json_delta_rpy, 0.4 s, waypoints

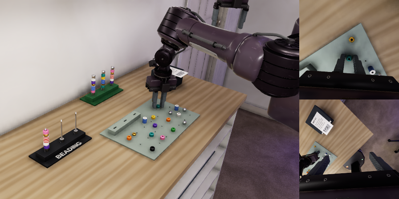R 555 -231 1209, 0 0 -100, -43 -91 0, 110. L 588 62 901, 0 0 -100, -30 -95 0, 23. Base. Camera -205 831 1509, 65 -59 -47, -62 -77 11

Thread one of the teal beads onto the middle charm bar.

{"right": {"position": {"x": -0.1, "y": -0.3, "z": 0.0}}, "left": {"position": {"x": -0.5, "y": -0.3, "z": -0.2}, "grip": 0.00}, "base": {"forward": 0.0, "left": -0.1, "turn_left": 0.0}}
